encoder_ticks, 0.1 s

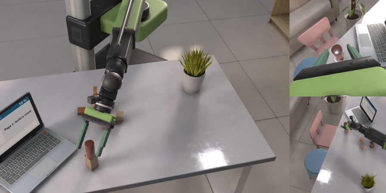R joints 65 154 -19 -44 25, 366 -800 615, 10 -74 -66, -99 -14 0, 71. Torso joints 284. Camera 931 -1381 1622, -37 63 -68, 85 53 3
2783,154,1834,1545,2338,71,284

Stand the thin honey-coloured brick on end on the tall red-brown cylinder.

2779,145,1824,1552,2347,71,284
